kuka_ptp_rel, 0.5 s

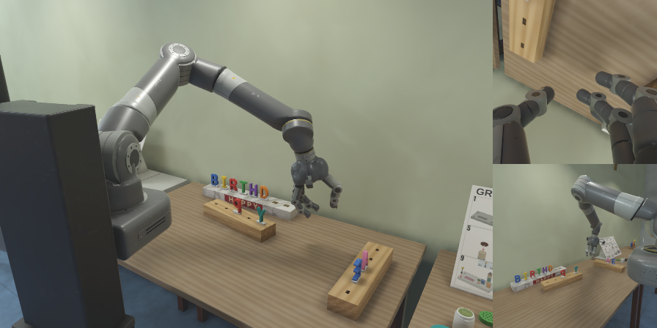R joints -12 60 -67 109 -82 -56 0, 548 -367 179, 25 -21 -94, -16 95 -26, 33, tips 0 -44 176, 30 39 178, 0 12 178, -30 38 178. Torso joints 852. Camera -528 -602 680, 86 39 -32, 41 -91 -2

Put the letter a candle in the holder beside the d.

PTP_REL {A1 12.38, A2 3.72, A3 -0.78, A4 -3.56, A5 -0.09, A6 -0.50, A7 9.40}
SET_torso({t1 1.0})
